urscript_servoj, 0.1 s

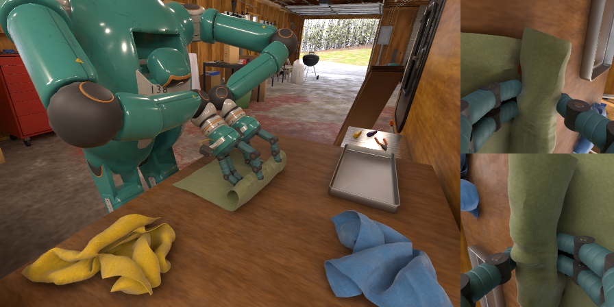R joints 65 31 -85 119 10 -96 -79, 429 -31 835, 74 -1 -68, -68 -1 -74, 28, tips 0 -22 145, 12 23 147, -12 23 147. L joints 84 38 -108 125 -164 88 125, 429 82 835, 75 0 -66, 66 1 75, 29, tips 0 23 145, 12 -22 147, -12 -24 147. Torso joints 483. Base. Camera 655 -511 1138, -47 78 -41, 85 53 3
servoj([1.1347, 0.5358, -1.4849, 2.0729, 0.1794, -1.6836, -1.3708]) # right
rq_move(199) # right
set_thumb([0.000, -0.022, 0.145]) # right
set_index([0.012, 0.023, 0.147]) # right
set_middle([-0.012, 0.023, 0.147]) # right
servoj([1.4694, 0.6570, -1.8852, 2.1766, -2.8648, 1.5329, 2.1858]) # left
rq_move(197) # left
set_thumb([0.000, 0.023, 0.145]) # left
set_index([0.012, -0.022, 0.147]) # left
set_middle([-0.012, -0.024, 0.147]) # left
set_torso([0.483])
set_base([0.000, 0.000, 0.0000])

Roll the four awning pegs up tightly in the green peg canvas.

servoj([1.1337, 0.5382, -1.4847, 2.0742, 0.1798, -1.6817, -1.3704]) # right
rq_move(229) # right
set_thumb([0.000, -0.010, 0.142]) # right
set_index([0.012, 0.012, 0.144]) # right
set_middle([-0.012, 0.011, 0.144]) # right
servoj([1.4705, 0.6577, -1.8830, 2.1733, -2.8575, 1.5266, 2.1834]) # left
rq_move(227) # left
set_thumb([0.000, 0.012, 0.142]) # left
set_index([0.012, -0.014, 0.144]) # left
set_middle([-0.012, -0.014, 0.144]) # left
set_base([0.000, 0.000, -0.0001])
